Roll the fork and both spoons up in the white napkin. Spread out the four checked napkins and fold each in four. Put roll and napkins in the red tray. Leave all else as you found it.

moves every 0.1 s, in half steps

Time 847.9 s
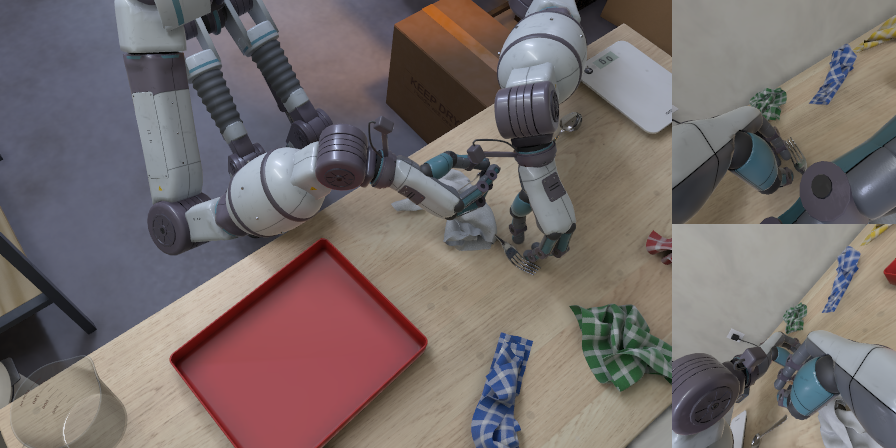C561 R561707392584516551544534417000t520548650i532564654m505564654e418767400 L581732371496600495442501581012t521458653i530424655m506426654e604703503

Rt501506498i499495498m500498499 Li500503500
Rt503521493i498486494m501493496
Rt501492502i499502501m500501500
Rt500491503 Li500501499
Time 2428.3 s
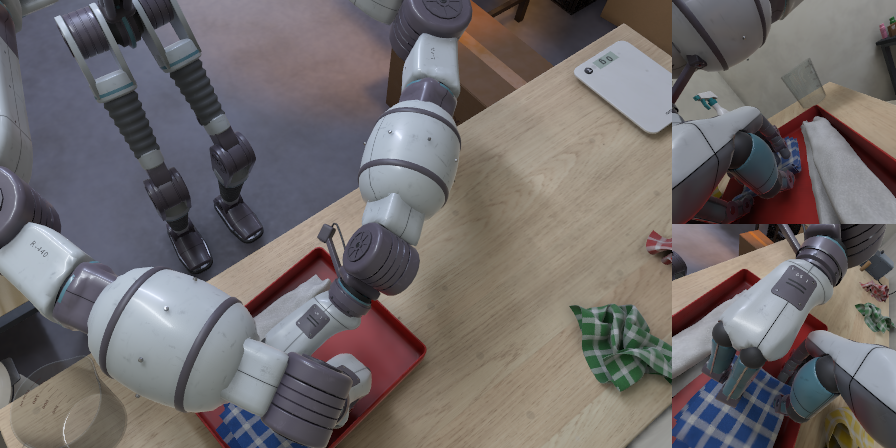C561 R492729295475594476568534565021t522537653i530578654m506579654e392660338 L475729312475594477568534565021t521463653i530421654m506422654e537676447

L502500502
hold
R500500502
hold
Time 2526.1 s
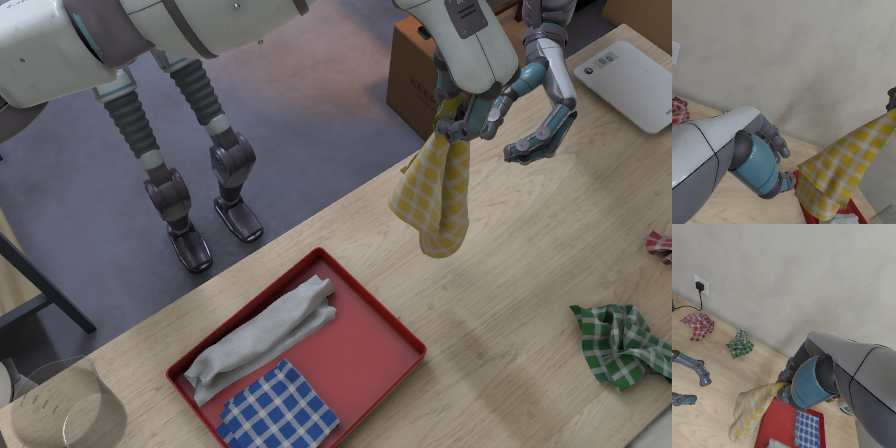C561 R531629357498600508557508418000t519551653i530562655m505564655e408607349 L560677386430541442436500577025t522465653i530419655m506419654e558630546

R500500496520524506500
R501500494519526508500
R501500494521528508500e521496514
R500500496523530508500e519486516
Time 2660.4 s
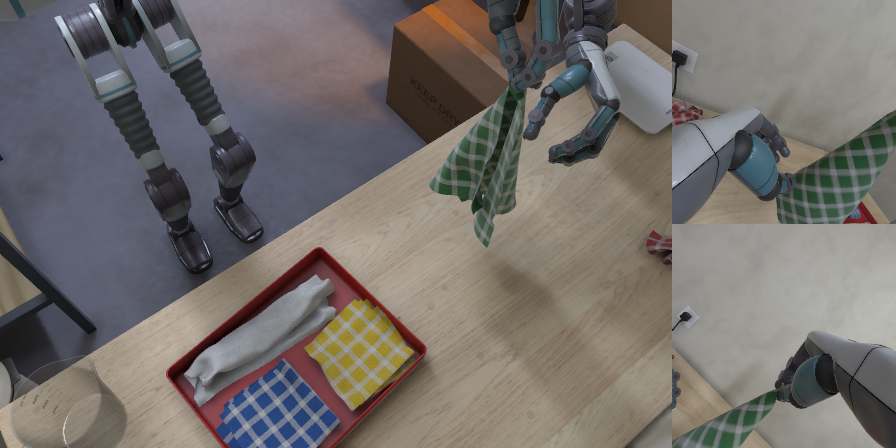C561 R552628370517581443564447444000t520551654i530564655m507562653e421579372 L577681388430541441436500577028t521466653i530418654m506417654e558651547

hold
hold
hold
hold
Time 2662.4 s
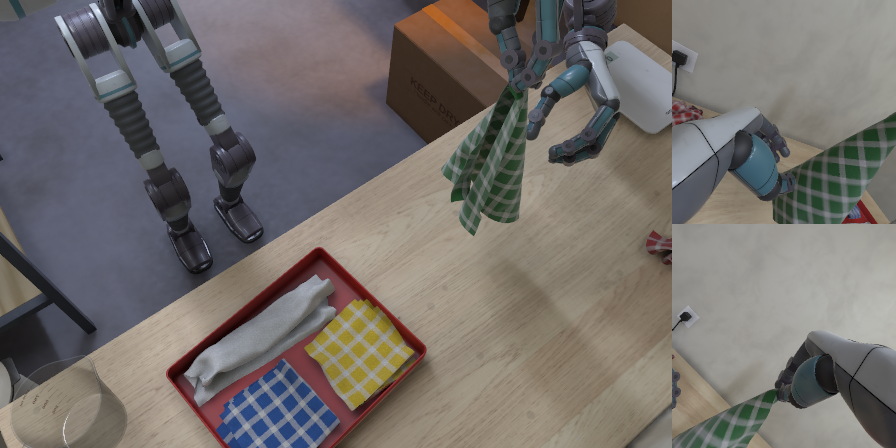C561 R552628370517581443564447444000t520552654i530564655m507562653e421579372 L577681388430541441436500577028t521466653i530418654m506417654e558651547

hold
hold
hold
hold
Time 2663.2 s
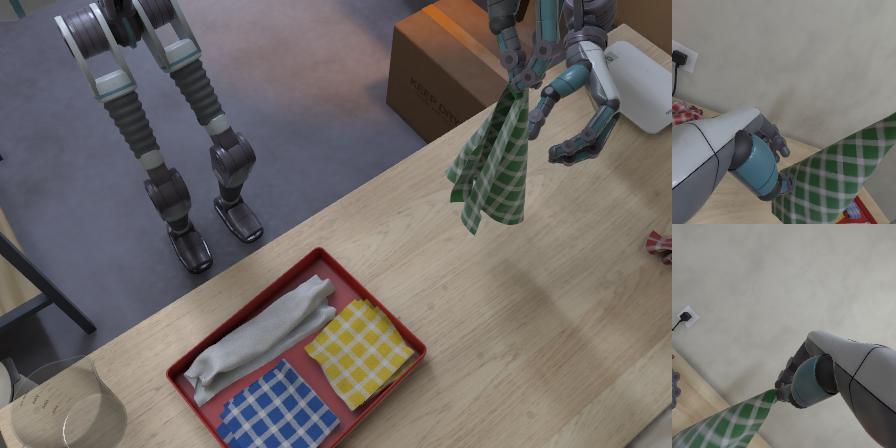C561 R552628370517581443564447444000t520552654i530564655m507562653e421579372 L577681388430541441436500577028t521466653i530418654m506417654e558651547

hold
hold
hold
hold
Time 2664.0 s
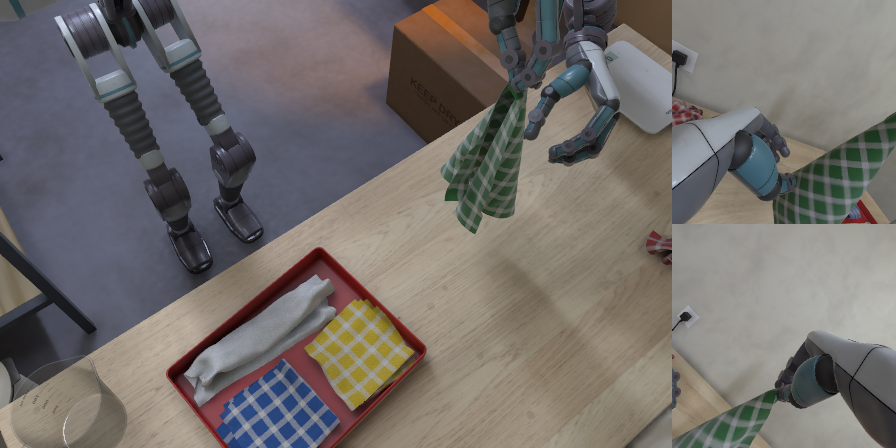C561 R552628370517581443564447444000t520552654i530564655m507562653e421579372 L577681388430541441436500577028t521466653i530418654m506417654e558651547

hold
hold
hold
hold
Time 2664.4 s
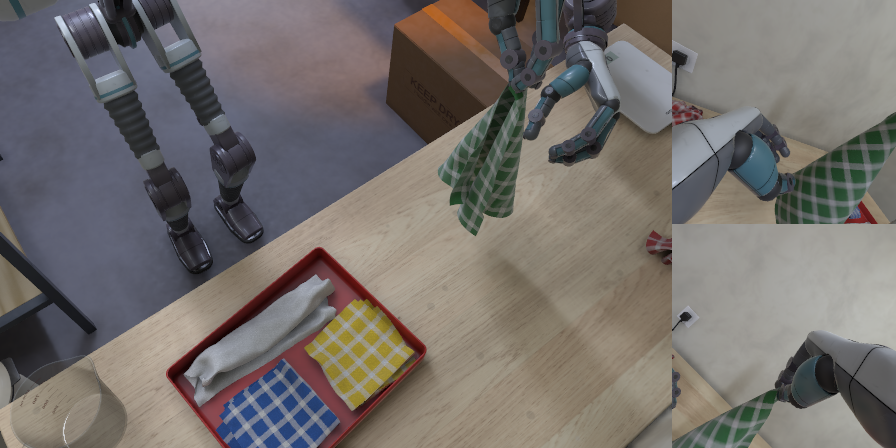C561 R552628370517581443564447444000t520552654i530564655m507562653e421579372 L577681388430541441436500577028t521466653i530418654m506417654e558651547

hold
hold
hold
hold
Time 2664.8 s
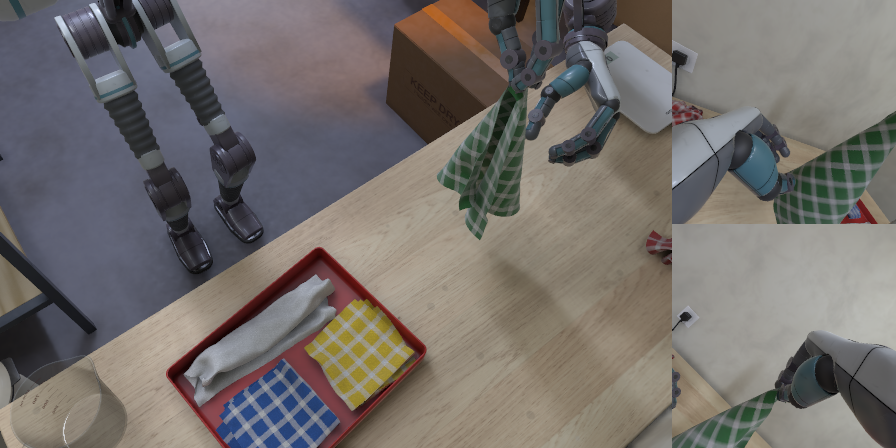C561 R552628370517581443564447444000t520551654i530564655m507562653e421579372 L577681388430541441436500577028t521466653i530418654m506417654e558651547

hold
hold
hold
hold
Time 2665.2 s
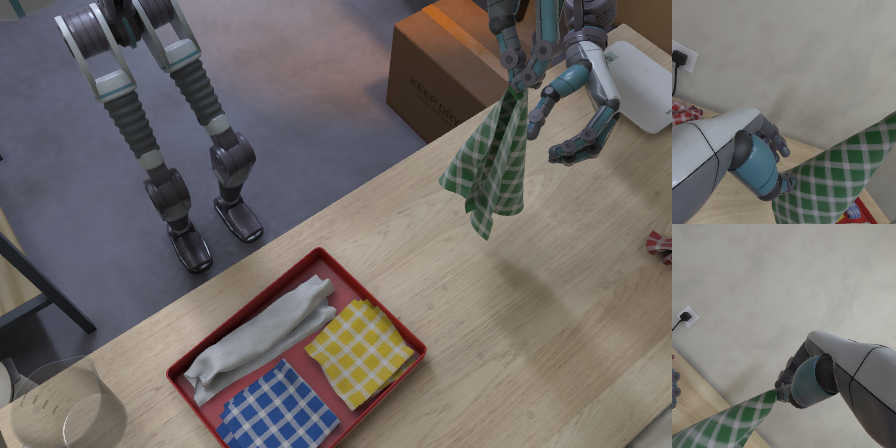C561 R552628370517581443564447444000t520551654i530564655m507562653e421579372 L577681388430541441436500577028t521466653i530418654m506417654e558651547

hold
hold
hold
hold
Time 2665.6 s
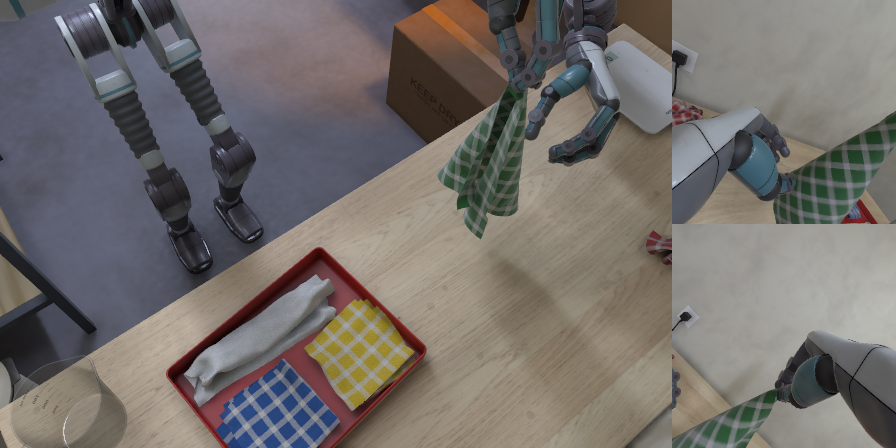C561 R552628370517581443564447444000t520551654i530564655m507562653e421579372 L577681388430541441436500577028t521466653i530418654m506417654e558651547

hold
hold
hold
hold
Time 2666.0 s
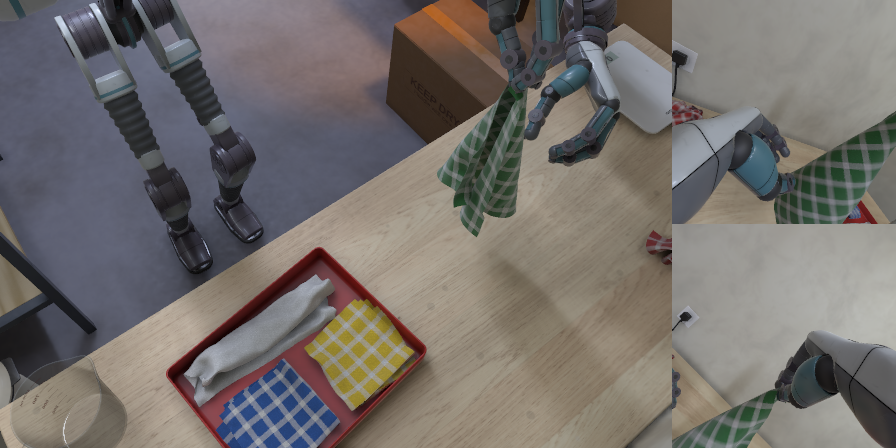C561 R552628370517581443564447444000t520551654i530564655m507562653e421579372 L577681388430541441436500577028t521466653i530418654m506417654e558651547

hold
hold
hold
hold
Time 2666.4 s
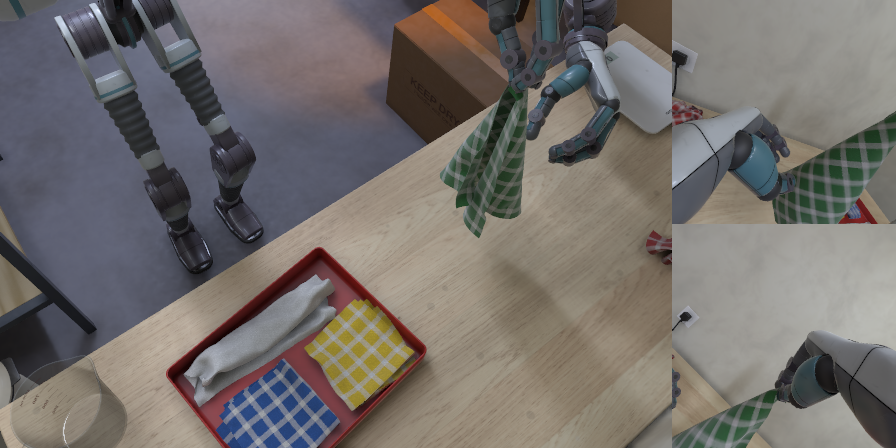C561 R552628370517581443564447444000t520551654i530564655m507562653e421579372 L577681388430541441436500577028t521466653i530418654m506417654e558651547

hold
hold
hold
R498500502500496498500e493508487
R494498501500490498500e484516474
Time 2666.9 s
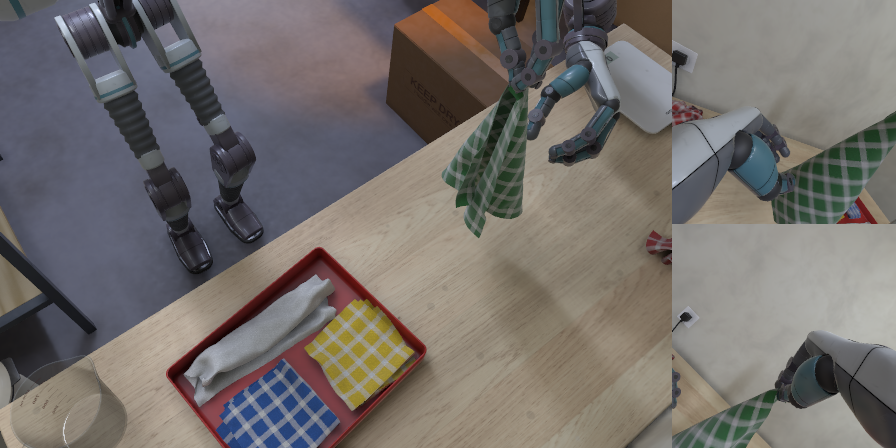C561 R552628371517581443564447444000t520551654i530564655m507562653e420580372 L577681388430541441436500577028t521466653i530418654m506417654e558651546

R492498499500486500500e477522466
R490498497500484500500e473524463
R490498499500480500500
R490496501500476500500
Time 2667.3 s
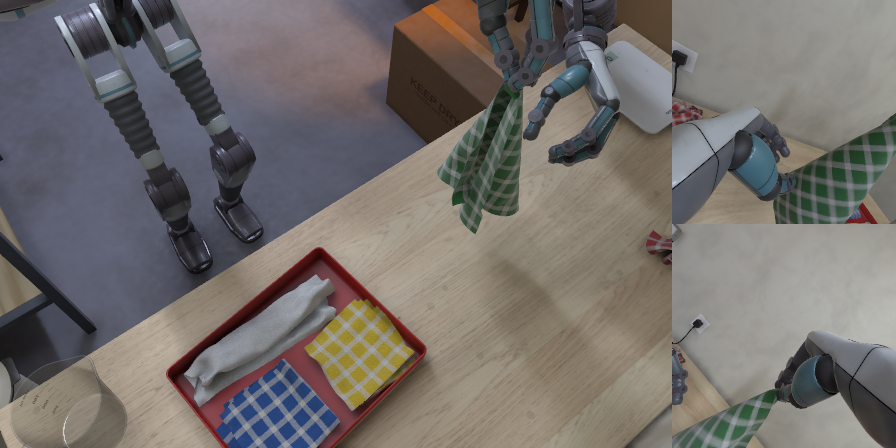C561 R551628371524580445570447452000t520551654i530564655m507562653e415584365 L577681388430541441436500577028t521466653i530418654m506417654e558651546

R488496501500474500500
R488498501502474500500
R488498499502474500500
R488496499502472500500e451510469
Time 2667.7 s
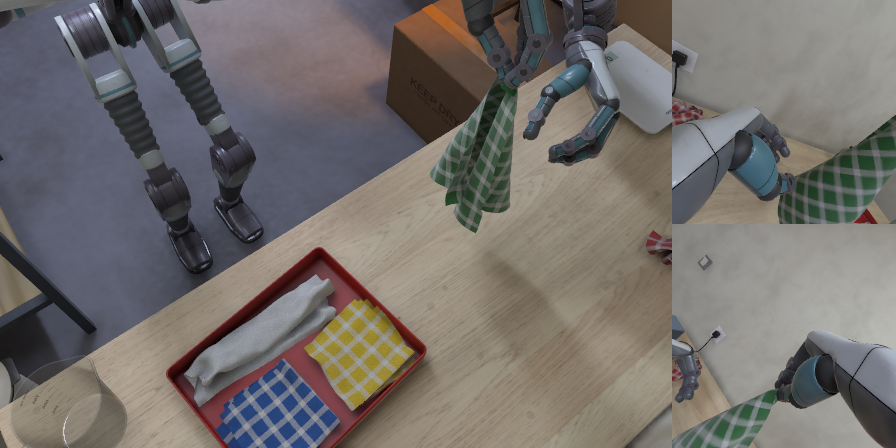C561 R549627371533580451578447466000t520551654i530564655m507562653e406586358 L577681388430541441436500577028t521466653i530418654m506417654e558651547

R488498499500470498500e449510469
R488496501500472498500
R488496501502472500500
R488496499502472500500
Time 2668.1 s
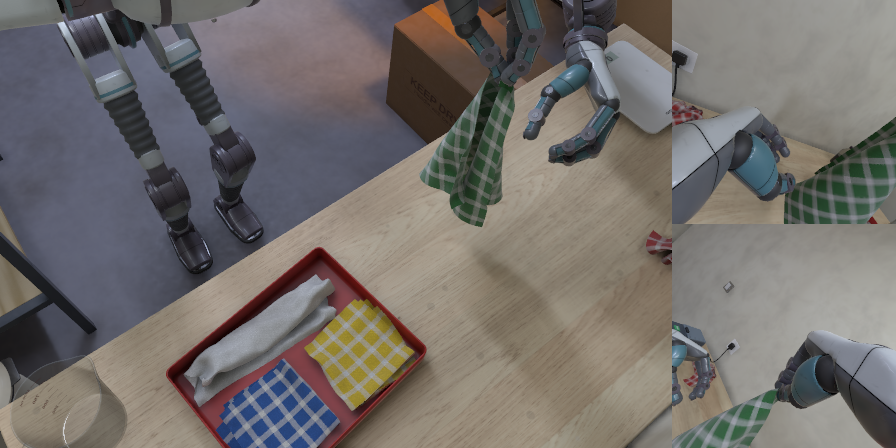C561 R547626372542580457582447480000t519551654i530563655m507562653e396589352 L577681388430541441436500577028t521466653i530418654m506417654e558651547

R488498499502474500500
R490500499502474500500
R490498499502474500500e463508484
R490498499502472500500e467504489
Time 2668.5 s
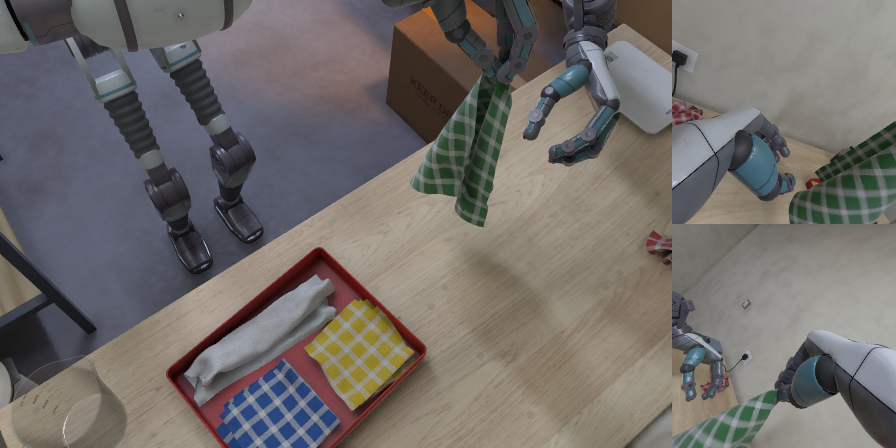C561 R545626372549581467585447498000t519551654i530563655m507562654e388591348 L577681388430541441436500577028t521466653i530418654m506417654e558651547

R488496501502472500500e467500491
R488498501502472500500e469496493
R490498501500470500500e470486499
R490498501502470500500
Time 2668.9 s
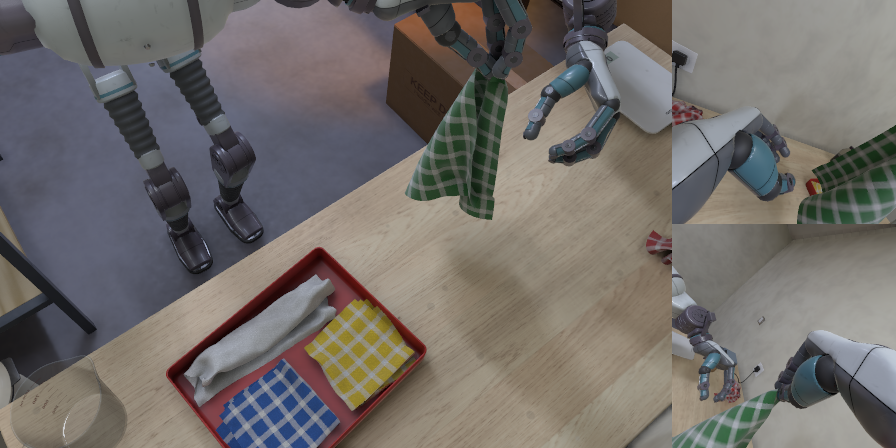C561 R543625373555581478584447516000t519551654i530562655m507562654e382590347 L577681388430541441436500577028t521466653i530418654m506417654e558651546

R490498499502472500500
R490496499502474500500e483480506
R492496499500476500500e491520487
R494496497500476500500
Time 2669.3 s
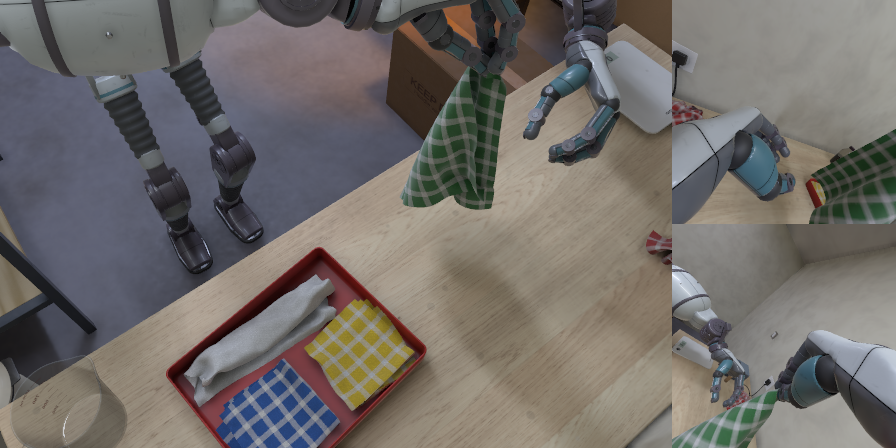C561 R541625374558581487580447529000t519552654i530562655m507562654e378588347 L577681388430541441436500577028t521466653i530418654m506417654e558651546

R494500497502478500500
R494500497502480500500
R494500501502484500500
R494498501500488500500
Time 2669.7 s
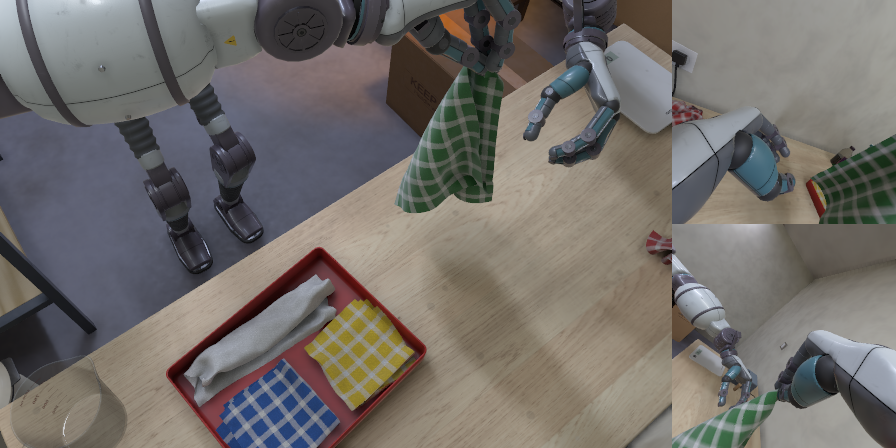C561 R539625374559581497574447542000t519552654i530562655m507562653e379604340 L577681388430541442436500577028t521466653i530418654m506417654e558651546

hold
R500500502
R500502502502498500500
R500502500
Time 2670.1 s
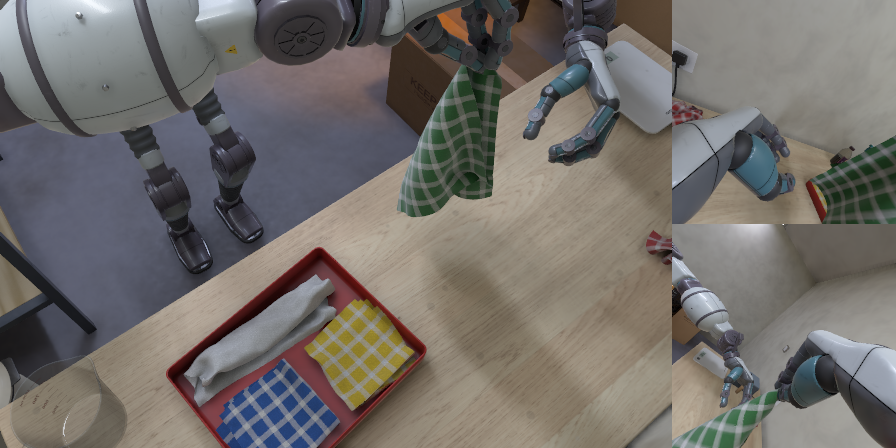C561 R539624374559581499573447544000t519552654i530562655m507562653e379608339 L577681388430541441436500577028t521466653i530418654m506417654e558651547

R500500498
hold
hold
hold
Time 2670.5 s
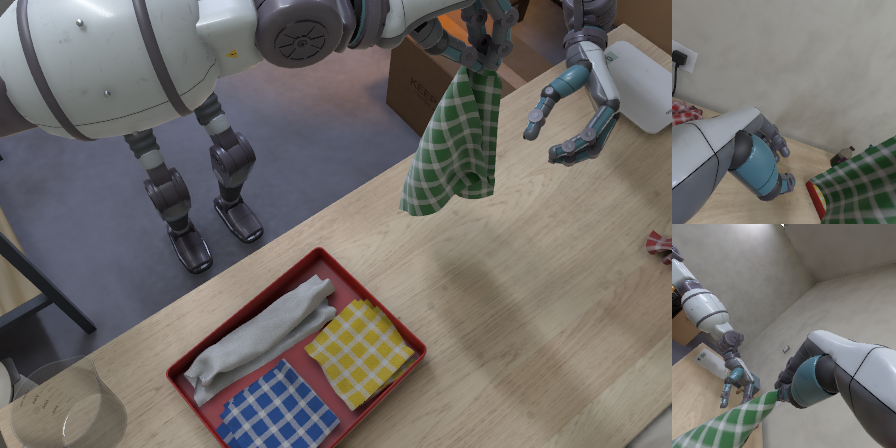C561 R539624374559581500573447544000t519552654i530562655m507562653e379609339 L577681388430541441436500577028t521466653i530418654m506417654e558651546

hold
hold
hold
hold
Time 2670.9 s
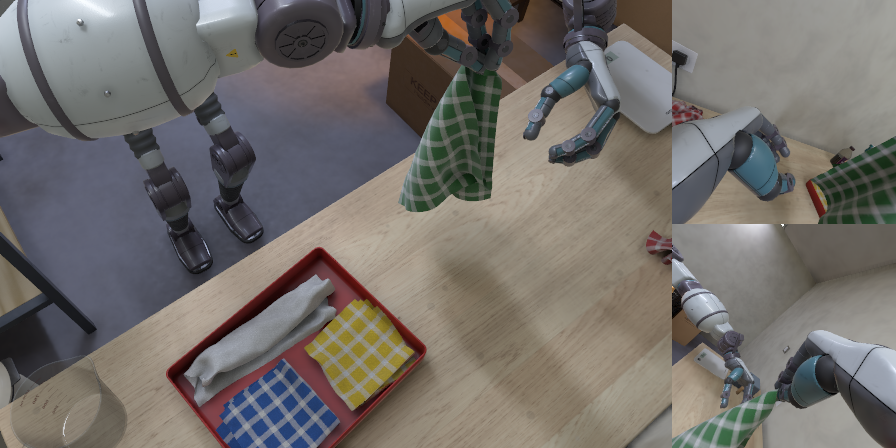C561 R539624374559581500573447544000t519552654i530562655m507562653e379609339 L577681388430541441436500577028t521466653i530418654m506417654e558651546

hold
hold
hold
hold
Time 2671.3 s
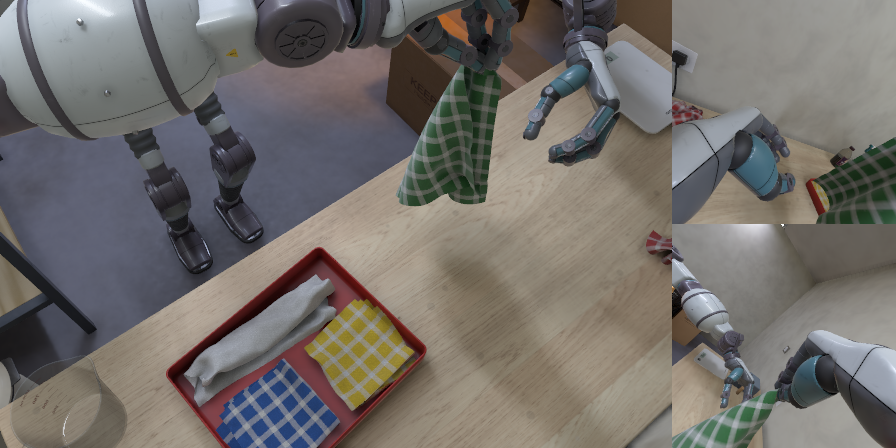C561 R539624374559581500573447544000t519552654i530562655m507562653e379609339 L577681388430541441436500577028t521466653i530418654m506417654e558651546

hold
hold
hold
hold
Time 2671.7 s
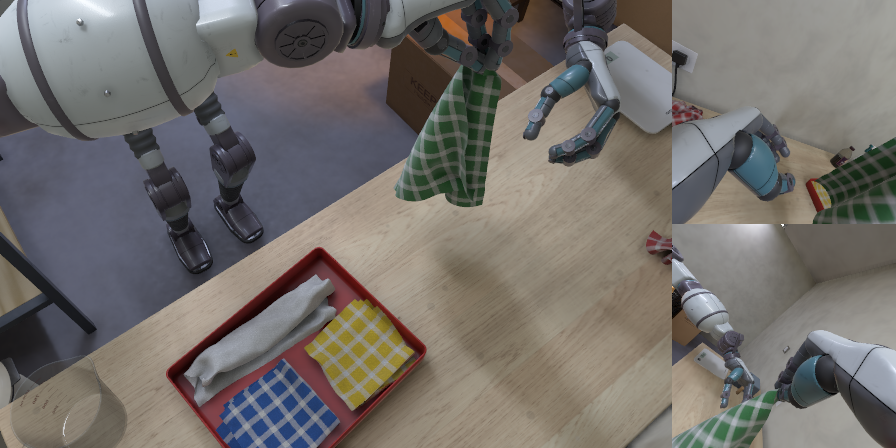C561 R539624374559581500573447544000t519552654i530562655m507562653e379609339 L577681388430541441436500577028t521466653i530418654m506417654e558651546

hold
hold
hold
hold
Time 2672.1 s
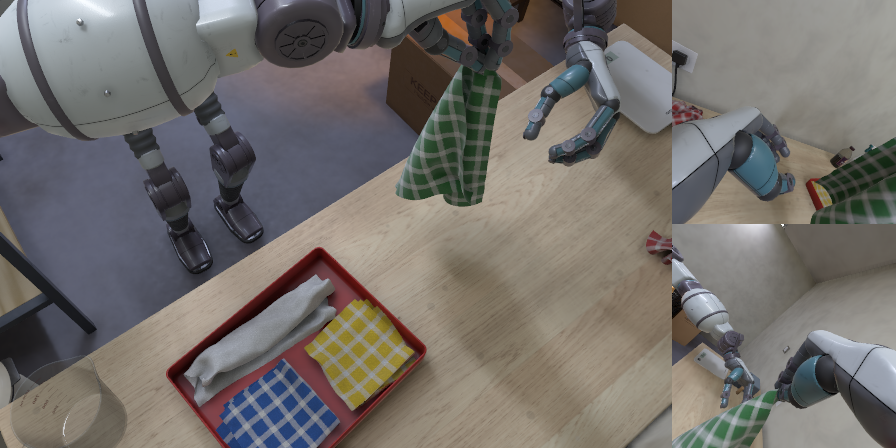C561 R539624374559581500573447544000t519552654i530562655m507562653e379609339 L577681388430541441436500577028t521466653i530418654m506417654e558651546

hold
hold
hold
hold
